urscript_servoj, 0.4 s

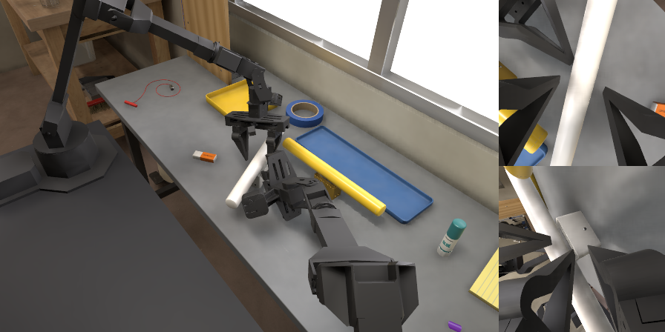R joints 54 59 59 -105 -27 0, 406 149 41, 9 85 -52, -5 -52 -86, 18. L joints 29 28 93 20 61 46, 425 198 67, -15 -26 -95, -48 86 -17, 56. Camera 0 -352 677, 43 60 -68, 80 -60 -1
servoj([0.9362, 1.0245, 1.0261, -1.8364, -0.4680, -0.0080]) # right
rq_move(187) # right
servoj([0.5042, 0.4920, 1.6228, 0.3559, 1.0562, 0.8065]) # left
rq_move(40) # left

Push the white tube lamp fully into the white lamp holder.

servoj([0.8860, 0.8491, 1.2641, -1.7272, -0.4962, -0.1639]) # right
rq_move(104) # right
servoj([0.4773, 0.4272, 1.5604, 0.3348, 1.1788, 0.8285]) # left
